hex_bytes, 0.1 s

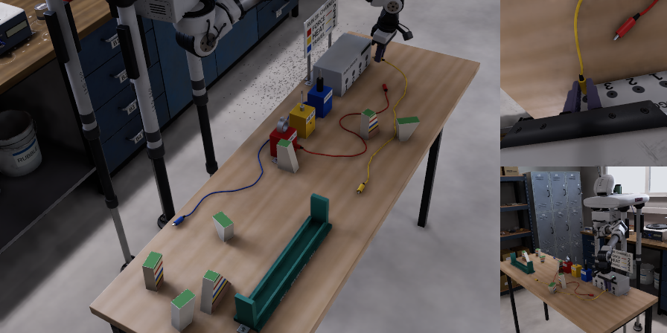R 372 1234 1922, -13 99 7, -53 -1 -85, 12. Base. Camera 1296, -4 67 74, 100 6 0

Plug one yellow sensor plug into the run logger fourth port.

7DC7FA8198097FC7EFFFF800800800
